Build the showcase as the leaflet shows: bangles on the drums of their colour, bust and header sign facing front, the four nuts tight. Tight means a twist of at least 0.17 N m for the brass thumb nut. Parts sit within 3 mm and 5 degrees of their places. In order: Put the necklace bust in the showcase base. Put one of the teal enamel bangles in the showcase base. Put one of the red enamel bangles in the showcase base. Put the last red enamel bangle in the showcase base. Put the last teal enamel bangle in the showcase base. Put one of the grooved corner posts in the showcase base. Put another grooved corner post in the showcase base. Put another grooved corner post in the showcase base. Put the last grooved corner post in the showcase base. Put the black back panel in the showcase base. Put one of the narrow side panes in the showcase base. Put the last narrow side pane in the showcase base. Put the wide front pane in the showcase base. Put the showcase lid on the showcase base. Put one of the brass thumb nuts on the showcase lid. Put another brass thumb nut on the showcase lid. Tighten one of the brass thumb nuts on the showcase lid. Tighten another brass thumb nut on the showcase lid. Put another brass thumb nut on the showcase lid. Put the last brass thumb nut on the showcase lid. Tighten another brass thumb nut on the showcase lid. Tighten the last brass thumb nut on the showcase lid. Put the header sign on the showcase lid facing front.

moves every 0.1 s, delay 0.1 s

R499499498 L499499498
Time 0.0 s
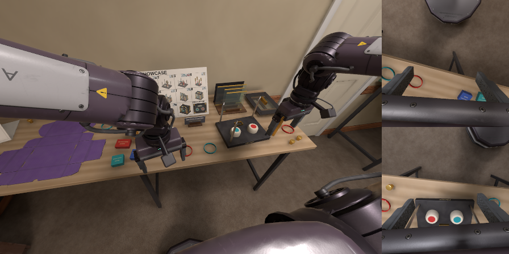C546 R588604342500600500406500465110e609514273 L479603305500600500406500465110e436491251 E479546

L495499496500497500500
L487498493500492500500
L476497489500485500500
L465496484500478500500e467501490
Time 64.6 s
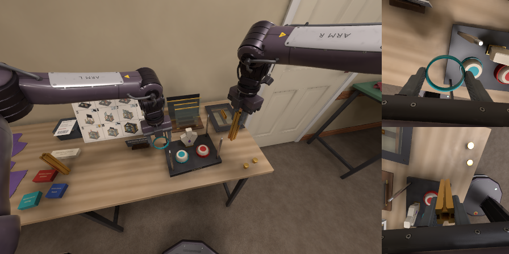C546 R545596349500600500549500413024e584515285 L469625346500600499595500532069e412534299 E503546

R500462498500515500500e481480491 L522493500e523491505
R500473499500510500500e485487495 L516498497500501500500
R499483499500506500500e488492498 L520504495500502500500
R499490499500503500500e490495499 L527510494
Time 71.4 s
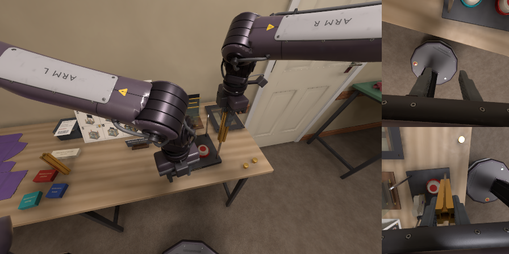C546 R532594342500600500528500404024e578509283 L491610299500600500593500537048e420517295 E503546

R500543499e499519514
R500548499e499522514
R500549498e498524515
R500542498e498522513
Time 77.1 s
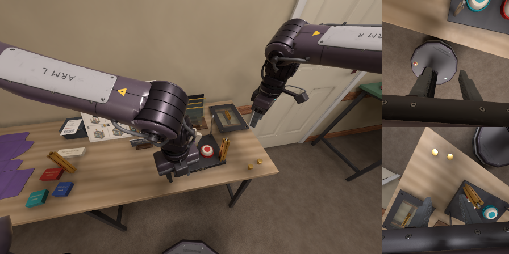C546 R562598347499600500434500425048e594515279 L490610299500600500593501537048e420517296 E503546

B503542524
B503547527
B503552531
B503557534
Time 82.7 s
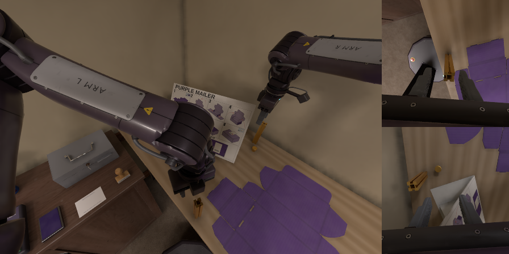C546 R577607360500600500434499425048e590521285 L501615287500600500593500538048e432518299 E503546

R531522527 L510508486
R520518519 L503506493
R510512510501499499500
R504508504 L498501499
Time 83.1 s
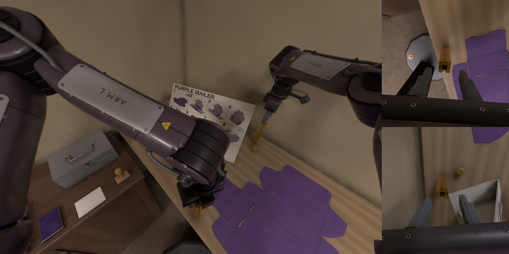C546 R589617371500600500434500425048e581533295 L505618283500600500593500538048e439520301 E503546

hold
hold
hold
hold
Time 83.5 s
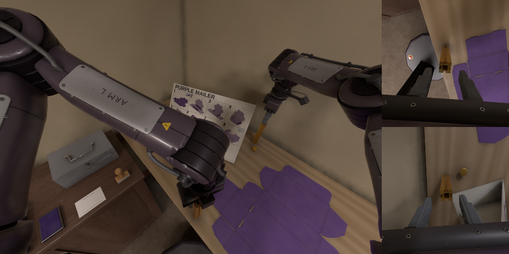C546 R591618372500600500434500425048e580536296 L505618283500600500593500538048e440520301 E503546

hold
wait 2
R498499497 L498500499
hold
hold
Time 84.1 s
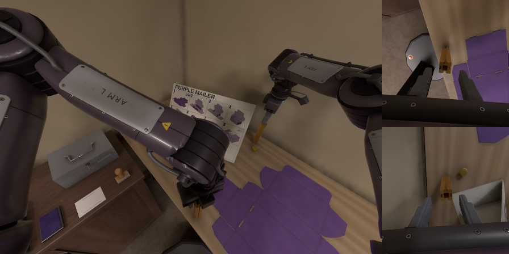C546 R590618372500600500434500425048e580536296 L505618283500600500593500538048e439520301 E503546

hold
R499513497 L499508499
R498527496e499523505 L499518499e505507504
R499533497e498527506 L499526499
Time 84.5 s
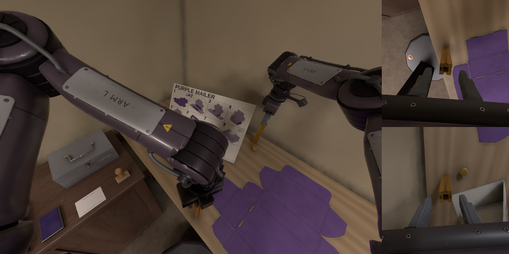C546 R590622372500600500434500425048e581537296 L505621283500600500593500538048e440521302 E503546

R500531498e496525505 L499528500
R498523498 L499525499
R498513497500500500467 L499519499
R498504497 L499512498
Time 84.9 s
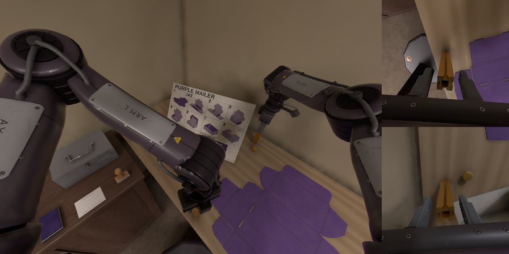C546 R590635372500600500434500425048e581546297 L505632283500600500593500538048e443527304 E503546

L499507498
R499499497
hold
L499499499500500500467
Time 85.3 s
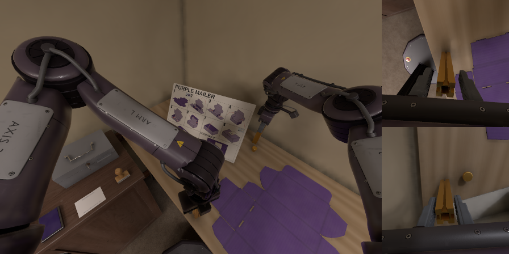C546 R590635372500600500434500425024e581547298 L505635283500600500593500538048e445529305 E503546

hold
L499500499
hold
hold
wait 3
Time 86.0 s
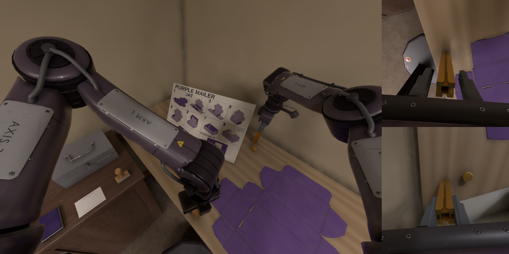C546 R590635372500600500434500425024e581547298 L505635283500600500593500538045e445529305 E503546

hold
hold
hold
hold
R499489497500496500500 L499491499500493500500
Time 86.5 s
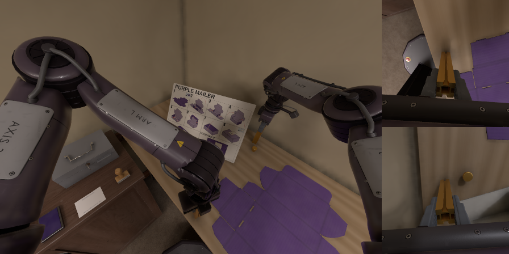C546 R590635372500600500434500425024e581547298 L505635283500600500593500538024e445529305 E503546

R498478495500490500500 L499481499500484500500
R494465490501482500500 L499470499500474500500
R490457484501475500500 L498462498501465500500
R485452476500466500500 L499460498501461500500e486484493
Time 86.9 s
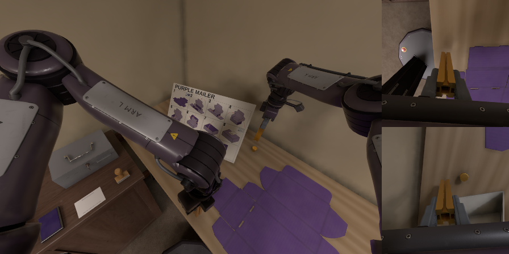C546 R589625370500600501451500413024e584540295 L505626283500600500577500564024e442527303 E503546

R480452469499459500500 L499464499500461500500e490476488
R478452465500455500500 L499473499499467500500e493480490
R476454462500454500500 L499482499500475500500e495491495
R475456462500454500500 L499491499500484500500e497498498
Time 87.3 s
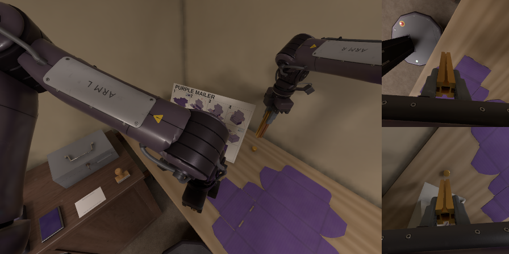C546 R580604357500600501512501401024e591521284 L505612283500600500534500594024e437519300 E503546

R475456462499454500500 L499495499500492500500
R475456463499454500500 L499497500500497500500
R475457464500455500500
R479462468500461500500
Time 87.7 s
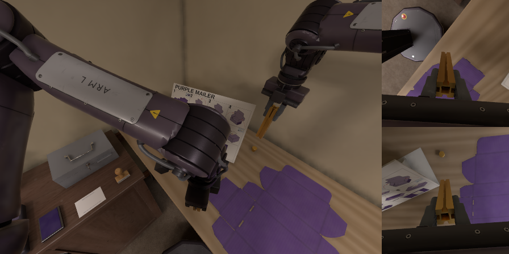C546 R570586341500600500573500432024e594506270 L505610283500600500523500597024e436517299 E503546

R483469474500468500500
R487477481499476500500
R490484487499484500500
R493490492500490500500
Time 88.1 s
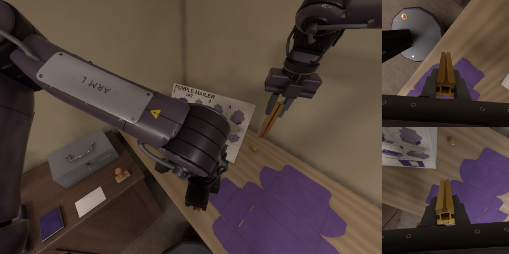C546 R564574331500600500595500470024e593499261 L505610283500600500523500597024e436517300 E503546

R495494494500494500500
hold
hold
hold
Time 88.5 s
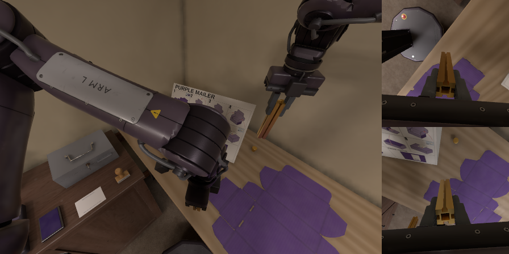C546 R562572329500600500597500477024e592497259 L505610283500600500523500597024e436517300 E503546

hold
R499498499
B499499500
B495495498
B488490496
B482485493
